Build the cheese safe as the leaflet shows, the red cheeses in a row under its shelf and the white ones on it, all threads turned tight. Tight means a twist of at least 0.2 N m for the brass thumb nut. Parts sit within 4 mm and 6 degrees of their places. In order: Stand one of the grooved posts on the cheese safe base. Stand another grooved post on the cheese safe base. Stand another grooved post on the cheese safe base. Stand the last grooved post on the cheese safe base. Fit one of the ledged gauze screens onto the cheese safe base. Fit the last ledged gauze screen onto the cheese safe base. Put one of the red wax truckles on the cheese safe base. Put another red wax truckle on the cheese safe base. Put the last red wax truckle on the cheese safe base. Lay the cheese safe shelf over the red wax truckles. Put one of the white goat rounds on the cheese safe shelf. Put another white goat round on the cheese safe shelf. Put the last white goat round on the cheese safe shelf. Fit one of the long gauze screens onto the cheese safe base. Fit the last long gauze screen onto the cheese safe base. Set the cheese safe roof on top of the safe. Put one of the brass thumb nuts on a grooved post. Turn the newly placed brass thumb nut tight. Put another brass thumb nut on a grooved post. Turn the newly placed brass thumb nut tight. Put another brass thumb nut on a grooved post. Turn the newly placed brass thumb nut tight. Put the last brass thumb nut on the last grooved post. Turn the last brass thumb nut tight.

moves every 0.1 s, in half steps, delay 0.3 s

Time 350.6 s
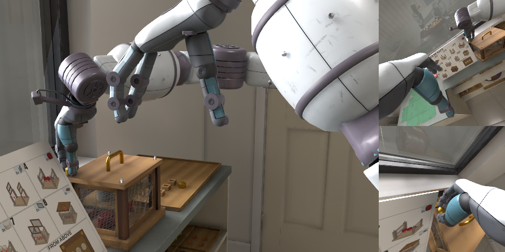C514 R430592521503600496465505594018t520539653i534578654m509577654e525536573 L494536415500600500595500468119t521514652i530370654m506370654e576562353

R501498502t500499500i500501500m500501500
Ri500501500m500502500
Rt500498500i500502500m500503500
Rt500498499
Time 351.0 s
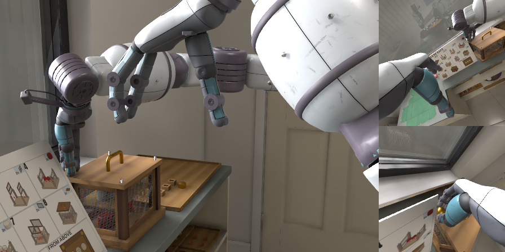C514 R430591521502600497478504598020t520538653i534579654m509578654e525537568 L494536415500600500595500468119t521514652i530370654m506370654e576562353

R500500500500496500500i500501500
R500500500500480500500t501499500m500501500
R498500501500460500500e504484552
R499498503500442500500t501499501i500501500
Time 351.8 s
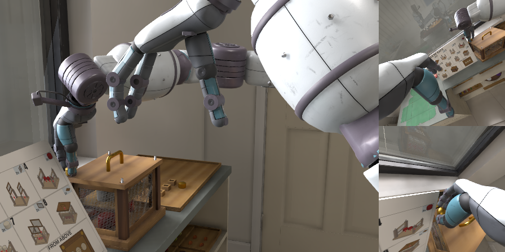C514 R430591521503600498453503588026t521535653i534581654m509581654e525535577 L494536415500600500595500468119t521514652i530370654m506370654e576562353

R500500500497424499500t500503500i500499500m500499500
R500502500497436499500t500506500i500496500m500495500e516512560
R498502501498450501500
R498500501496470502500t500506500i500496500m500495500
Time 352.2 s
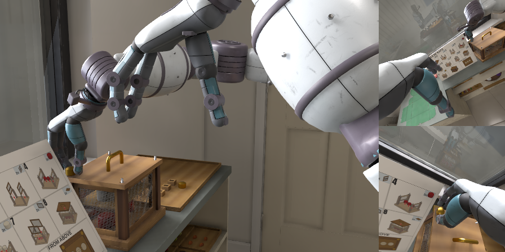C514 R430591521504600500413504549027t521534653i534582654m509581654e528534595 L494536415500600500595500468119t521514652i530370654m506370654e576563353

R500502500496492502500t500500499i500496500m501500500
R500502500498518501500t500502499i499500500m500499500
R499502498499540498500t500506499i499499500m500498499e491488467
R499502498499558498500t501510498i499498499m500496498
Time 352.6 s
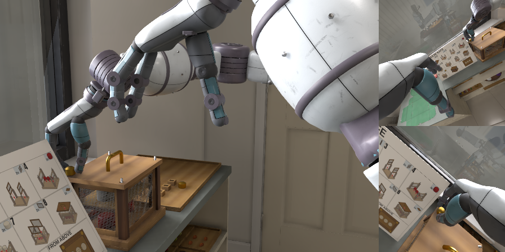C514 R430592522504600501401504513019t521538654i534578654m509577655e531537605 L494536415500600500595500468119t521514652i530370654m506370654e576562353

R499500498502572499500t502512497i499496499m500495498
R500500500502578499500e483490421
R499500498502578499500m499494498
R500500500503576501500
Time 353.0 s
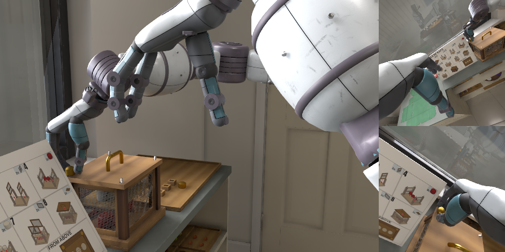C514 R430592521504600498411505544018t521539654i534578655m509577654e528535596 L494536415500600500595500468119t521514652i530370654m506370654e576562353

R501500497504574500500i499495499
R502500499504566498500
R501500497502552499500t501507499i500496499m500496499e496502426
R500498500502530499500t500503500i500499500m500499500
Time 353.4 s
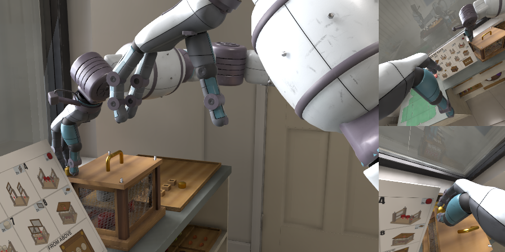C514 R430592521503600496449504586017t521540653i533578655m508577654e525536578 L494536415500600500595500468119t521514652i530370654m506370654e576562353

R501496502502508499500t500500499i500501500m500501500
R501498502500482500500t500500499
R499498503500460500500t500500499i500501500m500501500
R499498503500440500500t500499500i500501500m500501500
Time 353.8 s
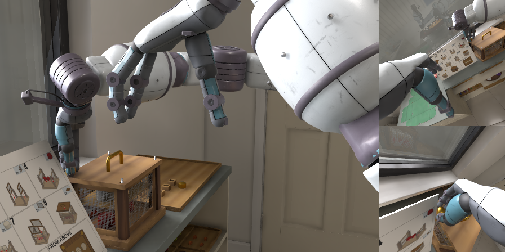C514 R430592521502600497477504597018t521539654i534578655m508577655e525536568 L494536415500600500595500468119t521514652i530370654m506370654e576562353

R501498502500428500500t500497500i500503500m500503500e511488591
R501498502498424501500t500497500m500504499
R500498500498422501500t500497500m500503500
R500500500497422499500t500499500m500501500e516504582
